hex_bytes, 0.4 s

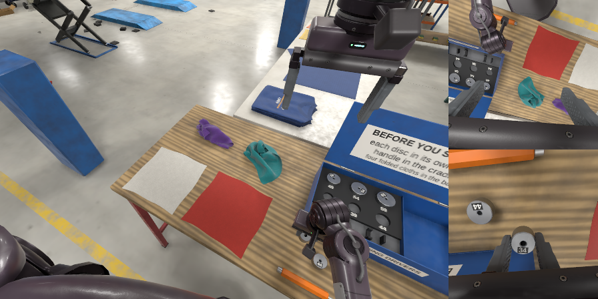R 260 678 225, 4 100 9, -88 0 48, 32. L 164 209 275, 0 100 0, -96 0 30, 110. Base. Head 17 49. Camera 759, 0 75 66, 100 0 0

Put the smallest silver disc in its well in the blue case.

5F379757A7FD5C2803CB68057F97FF800800800000800800800800800
